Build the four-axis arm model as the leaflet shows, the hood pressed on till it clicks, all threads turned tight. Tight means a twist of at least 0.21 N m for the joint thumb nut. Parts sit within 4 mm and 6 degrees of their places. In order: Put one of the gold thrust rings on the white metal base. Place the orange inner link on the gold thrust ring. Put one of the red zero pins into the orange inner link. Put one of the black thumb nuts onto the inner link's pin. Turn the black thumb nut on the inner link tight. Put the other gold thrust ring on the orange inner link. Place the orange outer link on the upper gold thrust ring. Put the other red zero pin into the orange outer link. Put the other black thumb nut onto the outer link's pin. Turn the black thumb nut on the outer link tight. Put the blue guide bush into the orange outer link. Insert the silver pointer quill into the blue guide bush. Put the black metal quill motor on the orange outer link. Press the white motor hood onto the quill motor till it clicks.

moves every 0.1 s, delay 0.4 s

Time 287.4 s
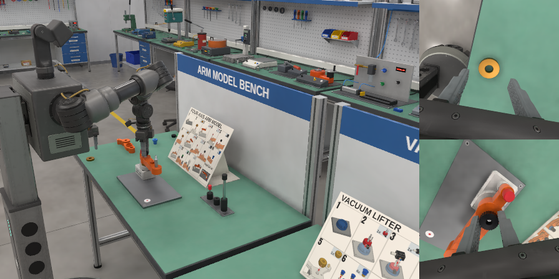C521 R419692710500600500519500598029e443588665 L333711770500600500583500556066e289612797

R500501500500521500500
R500501500500543500500
R500501500500553500500
R499501500500554500500
R499501500500554500500
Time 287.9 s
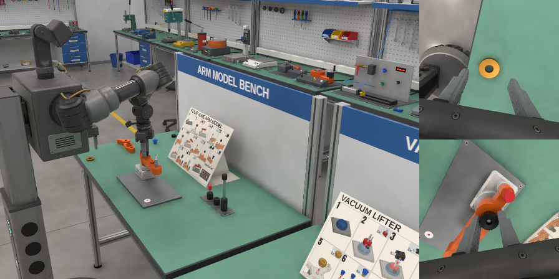C521 R419693710500600500519500598029e443589665 L333711769500600500583500556066e289612797

R499501500500554500500
R499501500501554500500
R499501500501555500500e502509499
R499501500500555500500e501502500
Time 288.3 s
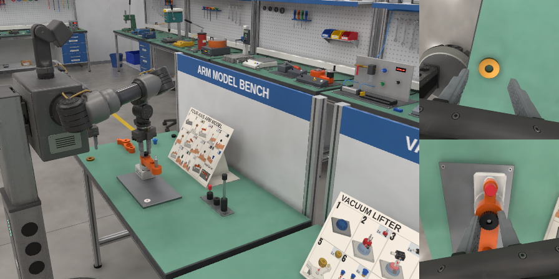C521 R419693710500600500576500564029e446594664 L334711769500600500583500556066e289612797

R500501500500554500500
R500501500500554500500e500499500
R500501500500554500500
R500501500500554500500e500498500
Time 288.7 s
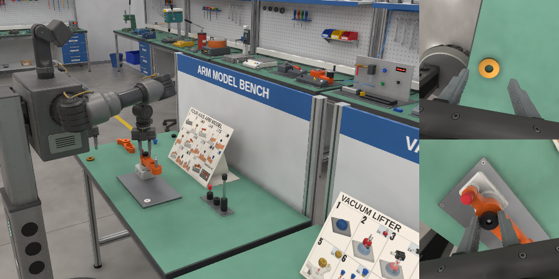C521 R419693710500600500600500492029e448599663 L334711770500600500583500556066e289611797

R500501500500554500500e500499500
R500501500500554500500e499497501
R500501500500554500500e499500501
R500501500500553500500e500502500
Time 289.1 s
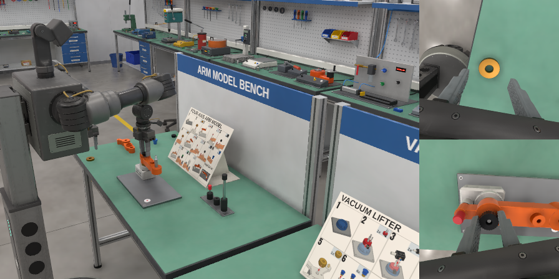C521 R419693710500600500566500425029e447599663 L333711769500600500583500556066e289611797

R500501500500554500500e500500500
R500501500500554500500
R500501500500554500500e500498500
R500501500501554500500
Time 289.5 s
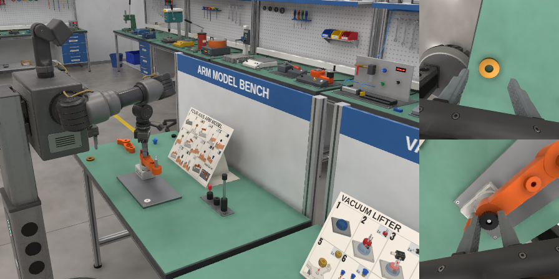C521 R419693710500600500494500400029e447598663 L334711769500600500583500556066e289611797

R500501500500554500500e500499500
R500500500500554500500e500499500
R500500500500554500500
R500500500500554500500e503508498
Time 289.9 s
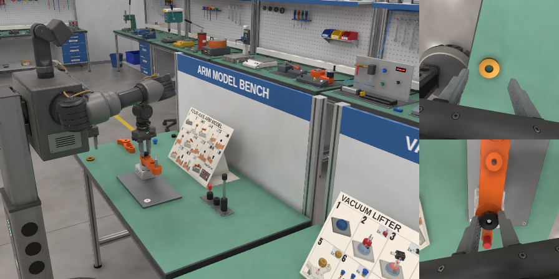C521 R419693710500600500426500433029e447599663 L334711770500600500583500556066e289611797

R500500500500551500500e500501500
R500500500500532500500
R500500500500512500500
hold
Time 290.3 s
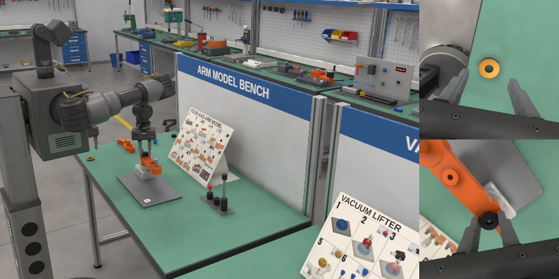C521 R419693710500600500400500504029e447599663 L334711770500600500583500556066e289611797

hold
R500500500500500500510
R500500500500500500508
hold
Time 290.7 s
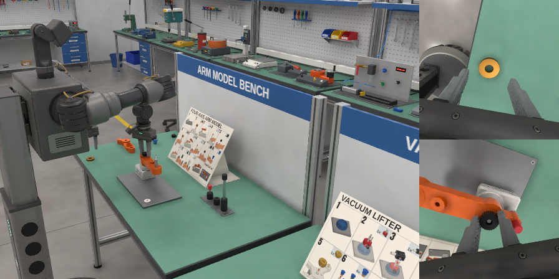C521 R419693710500600499413500550029e448600663 L333711769500600500583500556066e289611797

hold
R500500499500496500500
R500500499500478500500e497492502
R500500500500457500500
R500500500500446500500
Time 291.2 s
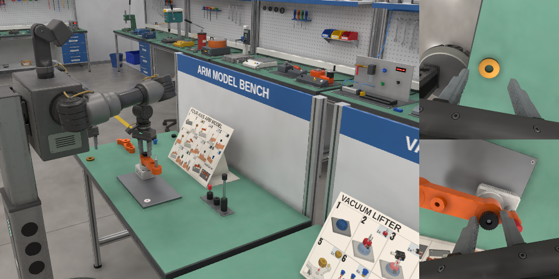C521 R419693710500600500414500550037e448600663 L333711770500600500583500556066e289611797

R500500500500444500500e496486502
R500500500500443500500
R500499500500443500500
R500500499500444500500e493484503
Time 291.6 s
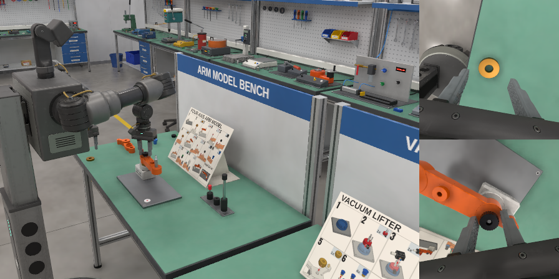C521 R419693710500600499402500521037e447597664 L334711769500600500583500556066e289611797

R500499500500444500500
R500499500500444500500
R500500500500444500500
R500500499500444500500e498496501
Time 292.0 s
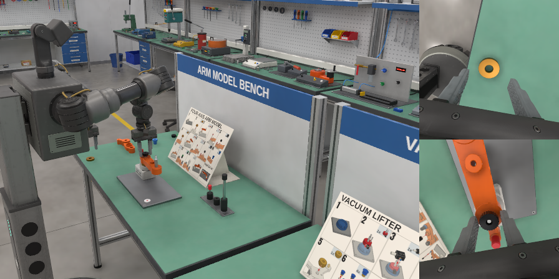C521 R419693710500600500412500452037e445592665 L334711770500600500583500556066e289611797

R500500499500444500500e501499499
R500500500500443500500e500500500
R500500500500444500500e500500500
R500499500500443500500e500499500
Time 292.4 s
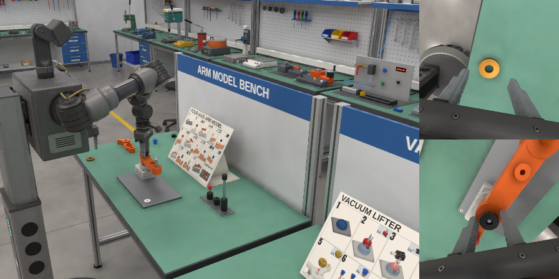C521 R419693710501600500485500401037e441586666 L333711770500600500583500556066e289611797

R500499500500443500500e502502499
R500500500500444500500
R500500500500444500500e500501500
R500500499500443500500
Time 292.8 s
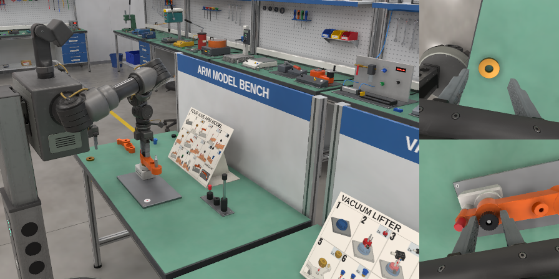C521 R419693710500600500562500421037e441586666 L334711770500600500583500556066e289611797

R500500500500443500500e501500499
R500499500500444500500e500500500
R500500500500444500500e502503499
R500500500500443500500e500500500
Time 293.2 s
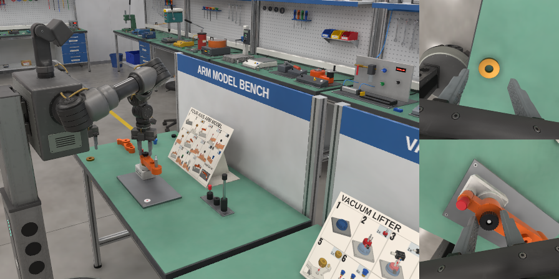C521 R419693710500600500600500491037e441586666 L334711770500600500583500556066e289611797

R500500500500443500500e500500500
R500499499500444500500e501502500
R500500499499447500500e501502500
R501500500500466500500
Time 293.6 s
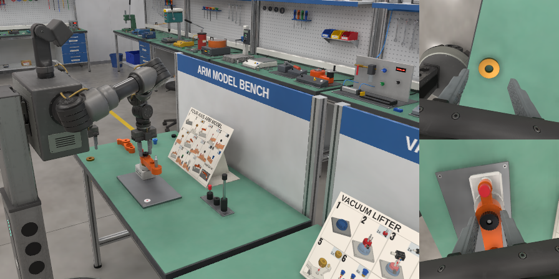C521 R419693710500600500575500566037e441586666 L334711770500600500583500556066e289611797

R500500500500487500500
hold
R500500499500500500463
hold
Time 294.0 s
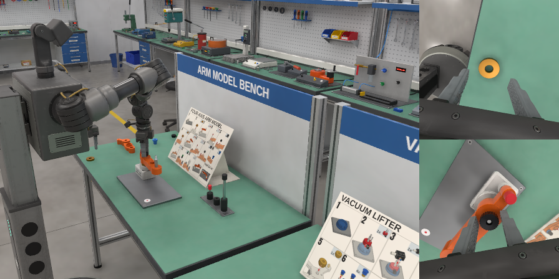C521 R419693710500600500504500600037e442586666 L333711770500600500583500556066e289611797

hold
R500500500
R500500500500504500500
R500500500500523500500
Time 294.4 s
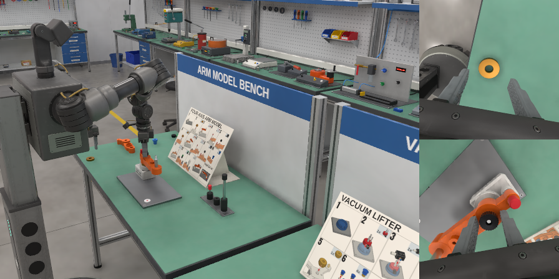C521 R419693710500600500492500600032e441586666 L333711770500600500583500556066e289611797

R500500500500544500500
R500500500500555500500
R500500500500558500500
R500500500500558500500
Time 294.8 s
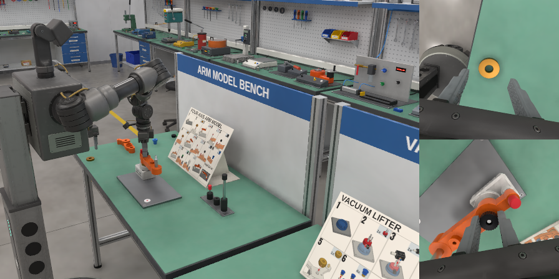C521 R419693710500600500494500600029e441586666 L333711770500600500583500556066e289611797

R500500500500557500500
R500500500500557500500
R500500500500558500500
R500500500500558500500
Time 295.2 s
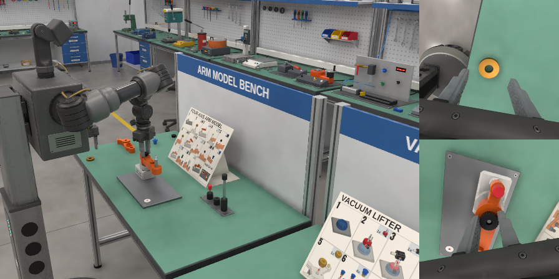C521 R419693710500600500553500585029e444591665 L334711770500600500583500556066e289611797

R500500500501557500500e501502499
R500500500500558500500
R500500500500557500500e497496502
R500500500500558500500
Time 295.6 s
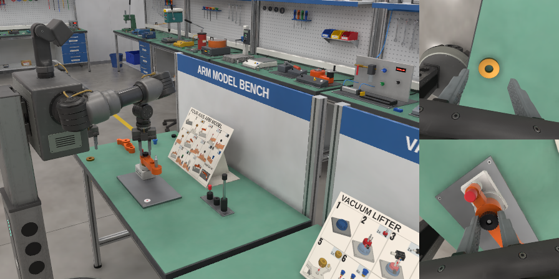C521 R419693710500600500600500507029e447598663 L334711770500600500583500556066e289611797

R500500500500557500500e500499500
R500500500500558500500e499499501
R500500500500558499500e498497502
R500500500500558500500e500499500
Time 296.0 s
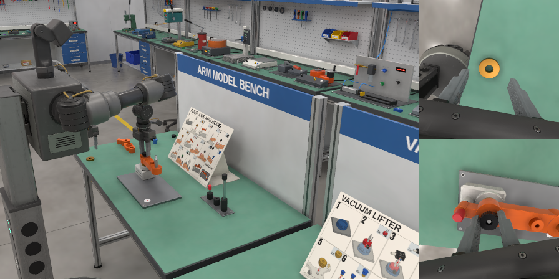C521 R419693710500600500573500431029e447599663 L333711769500600500583500556066e289611797

R500500500500557500500e500502500
R500500500500557500500e500500500
R500500500500558500500e500500500
R500500500500558500500e500498500
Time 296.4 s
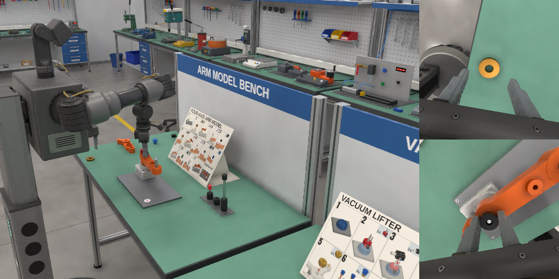C521 R419693710500600500498500400029e447599663 L333711769500600500583500556066e289611797

R500500500500558500500
R500500500500557500500e500499500
R500500500500557500500
R500500500500557500500e501507499
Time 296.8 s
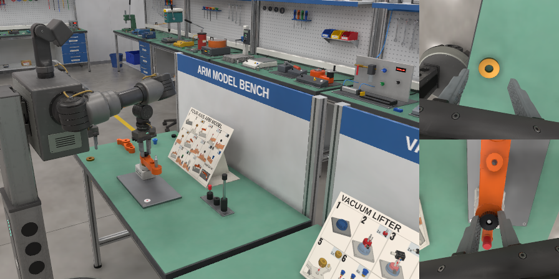C521 R419693710500600500433500426029e447599663 L334711769500600500583500556066e289611797

R500500500500554500500
R500500500500535500500
R500500500500514500500
hold
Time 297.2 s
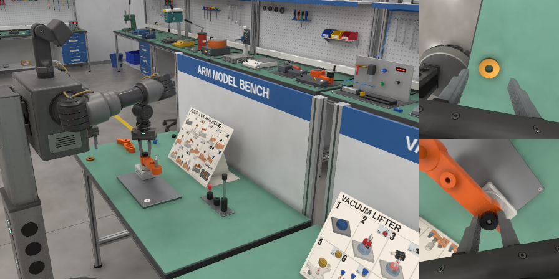C521 R419693710500600499401500511029e447599663 L333711769500600500583500556066e289611797

L500500500
hold
R500500500500500500510
R500500500500500499508
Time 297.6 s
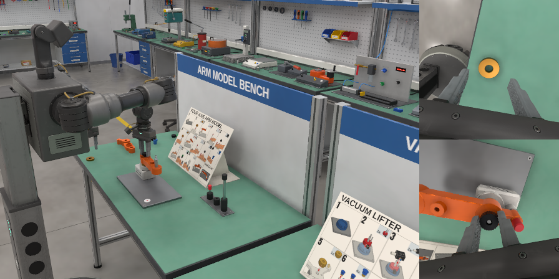C521 R419693710500600500419500558029e448603662 L334711770500600500583500556066e289612797

hold
hold
R500500500500487500500
R500500500500465501500e497490502
R500500500500449501500
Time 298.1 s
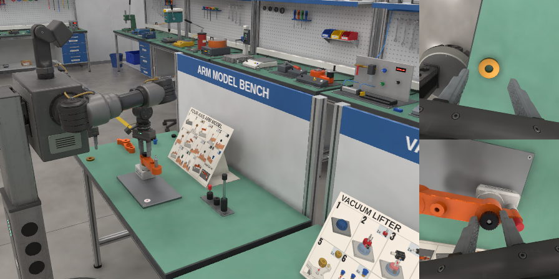C521 R419693710500600500419501559037e448603663 L334711770500600500583500556066e289612797

R500499500500444500500
R500500499500443500500
R500500500500443500500e495484503
R500500500500442500500
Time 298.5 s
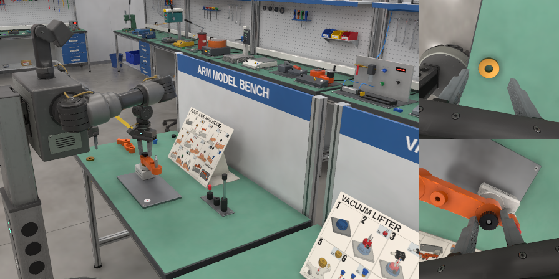C521 R419693710500600499405500530037e448601663 L334711770500600500583500556066e289612797

R500499500500443500500
R500500499500443500500
R501499500500443500500e493484503
R500500499500443500500
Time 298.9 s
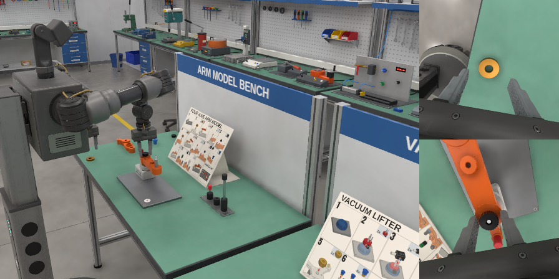C521 R419693711500600500413500450037e446595664 L334711770500600500583500556066e289611797

R500499500500443500500
R500500500500442500500e496495502
R500500500500443500500e500500500
R500500499500443500500e501500499
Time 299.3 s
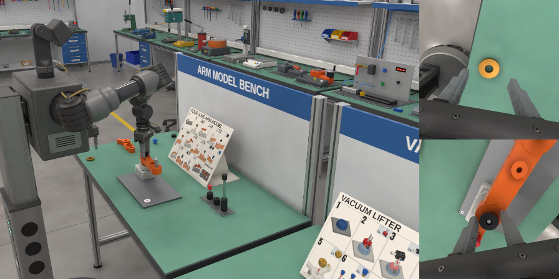C521 R419693710500600500478500402037e443590665 L334711770500600500583500556066e289611797

R500500499500442500500e500499500
R500500500500443500500e500500500
R500500500500443500500e500500500
R500500500500443500500e500500500
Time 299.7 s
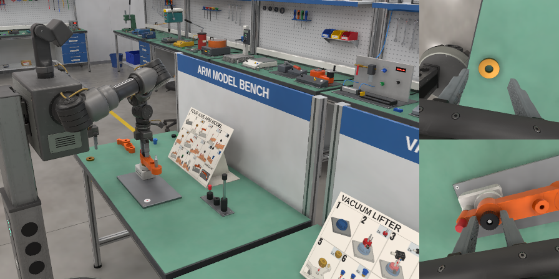C521 R419693710500600500558500418037e441587666 L334711770500600500583500556066e289611797

R500499500500443500500e501500499
R500500500500442500500e500500500
R500500499500443500500e502503499
R500500499500443500500
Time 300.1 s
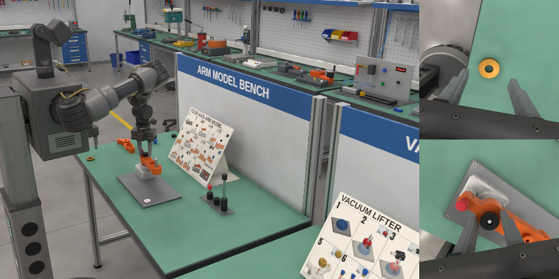C521 R419693710500600500599500487037e441586666 L334711770500600500583500556066e289611797

R500500500499442500500e500500500
R501499500499442500500e500500500
R500500500500443500500e500500500
R500500500500455500500
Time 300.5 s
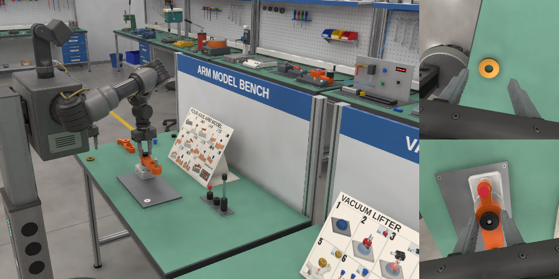C521 R419693710500600500577500564037e442587666 L334711770500600500583500556066e289611797

R500500499500476500500
hold
hold
R500500500500501500463
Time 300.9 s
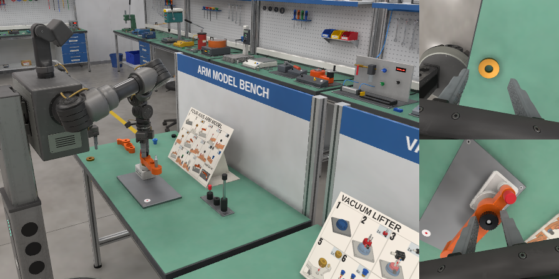C521 R419693710500600500506500600037e441586666 L334711770500600500583500556066e289611797

hold
R500500500500500500500
hold
hold
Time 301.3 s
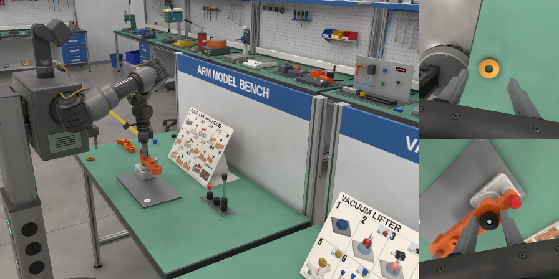C521 R419693710500600500494500600037e441585667 L334711770500600500583500556066e289611797

hold
R500500500500512500500
R500500500500534500500
R500500500500551500500
R500500500500557500500
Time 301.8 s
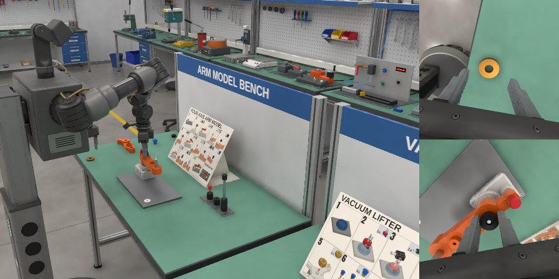C521 R419693710500600500494500600029e441585667 L334711770500600500583500556066e289611797

R500500500500558500500
R500500500501557500500
R500500500501558500500
R500500500500558500500
